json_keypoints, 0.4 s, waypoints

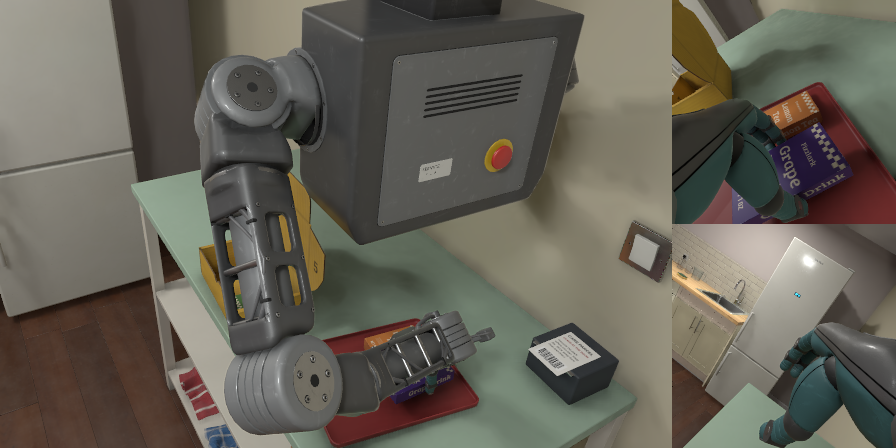R 422 97 421, 44 18 -88, 85 22 47, 66, tips 16 6 124, 21 87 125, 4 87 125, -13 87 122. L -4 -60 47, 0 -14 -99, -100 3 0, 58, tips 15 -7 125, 21 -80 125, 4 -81 126, -12 -81 122. Base. Camera -599 487 865, 73 -43 -53, -48 -87 5
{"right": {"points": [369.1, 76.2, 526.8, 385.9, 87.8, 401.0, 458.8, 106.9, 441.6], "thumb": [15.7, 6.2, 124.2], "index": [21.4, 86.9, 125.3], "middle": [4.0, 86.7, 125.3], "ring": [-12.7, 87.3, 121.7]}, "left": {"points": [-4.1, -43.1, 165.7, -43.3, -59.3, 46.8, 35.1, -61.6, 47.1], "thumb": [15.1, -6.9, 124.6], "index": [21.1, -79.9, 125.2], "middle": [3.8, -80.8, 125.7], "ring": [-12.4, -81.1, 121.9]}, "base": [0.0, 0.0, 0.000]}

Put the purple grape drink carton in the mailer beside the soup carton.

{"right": {"points": [369.2, 76.2, 526.8, 385.7, 87.7, 400.9, 459.1, 106.9, 441.8], "thumb": [15.5, 6.2, 124.2], "index": [21.5, 87.1, 125.3], "middle": [4.1, 86.9, 125.3], "ring": [-12.6, 87.8, 121.7]}, "left": {"points": [37.3, 1.6, 204.5, 5.4, -14.7, 85.6, 69.3, -16.6, 86.0], "thumb": [15.5, -10.4, 124.7], "index": [21.0, -76.8, 124.9], "middle": [3.8, -79.9, 125.6], "ring": [-12.5, -81.0, 121.9]}, "base": [0.1, 0.0, 0.000]}
